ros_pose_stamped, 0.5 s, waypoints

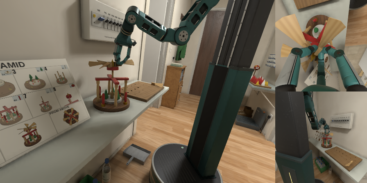R 555 -48 1016, 14 3 -99, -19 98 1, 6, tips 0 -20 153, 6 4 152, -6 3 152. Base. Camera 605 722 1112, -20 -92 -32, -98 18 9
pose: {position: {x: 0.5550, y: -0.0481, z: 1.0161}, orientation: {x: -0.095, y: 0.993, z: 0.010, w: 0.074}}
gripper: {position: 0.0061}
thumb: {thumb_x: 0.0000, thumb_y: -0.0201, thumb_z: 0.1529}
index: {index_x: 0.0061, index_y: 0.0035, index_z: 0.1515}
middle: {middle_x: -0.0060, middle_y: 0.0035, middle_z: 0.1523}
base: {forward: 0.0000, left: 0.0000, turn_left: 0.000}

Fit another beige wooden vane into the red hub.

pose: {position: {x: 0.5584, y: -0.0680, z: 1.0138}, orientation: {x: -0.381, y: 0.919, z: 0.026, w: 0.095}}
gripper: {position: 0.0000}
thumb: {thumb_x: 0.0000, thumb_y: -0.0079, thumb_z: 0.1473}
index: {index_x: -0.0052, index_y: -0.0033, index_z: 0.1439}
middle: {middle_x: 0.0066, middle_y: -0.0031, middle_z: 0.1446}
